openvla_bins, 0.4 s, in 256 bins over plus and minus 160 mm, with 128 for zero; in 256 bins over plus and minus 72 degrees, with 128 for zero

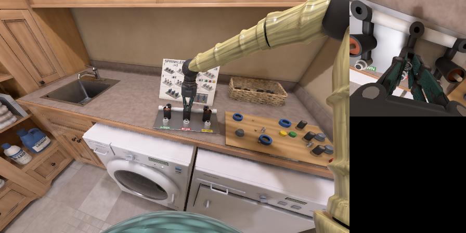R 77 -58 771, -1 77 64, 99 7 -8, 14. Base. Camera 558, 0 -76 -65

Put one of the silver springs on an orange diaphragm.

128 129 129 128 128 128 59 128 128 128
